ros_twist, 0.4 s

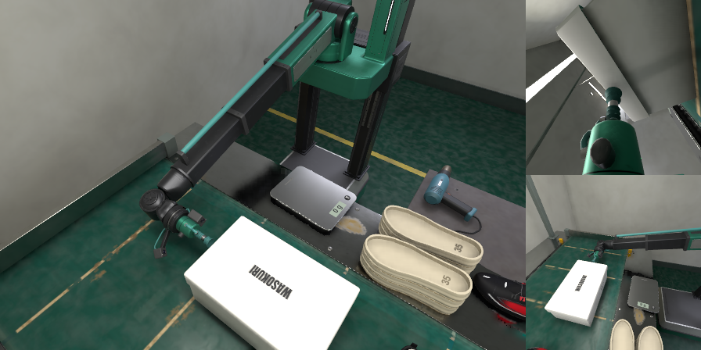R 912 189 886, 0 100 0, -32 0 -95, 40. Camera 1179 543 1547, -56 -42 -71, -60 80 0

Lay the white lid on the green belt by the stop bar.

twist: {linear: {x: 0.001, y: 0.051, z: 0.109}, angular: {x: -0.84, y: -0.01, z: 0.00}}
gripper: {position: 0.040}
